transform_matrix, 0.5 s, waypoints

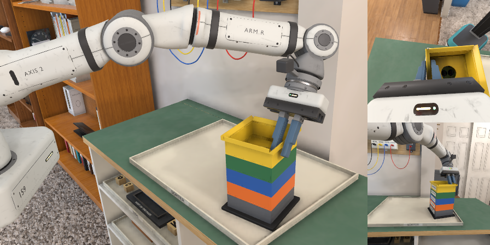R 731 -55 180, -39 -45 -80, -78 62 3, 13. Camera 596 -684 537, -7 91 -41, 100 4 -9
matrix: -0.489 -0.782 -0.387 0.731 -0.638 0.623 -0.452 -0.055 0.595 0.026 -0.804 0.180; gripper: 0.013

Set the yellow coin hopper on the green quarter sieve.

matrix: -0.488 -0.782 -0.388 0.731 -0.644 0.623 -0.445 -0.055 0.589 0.033 -0.807 0.182; gripper: 0.030
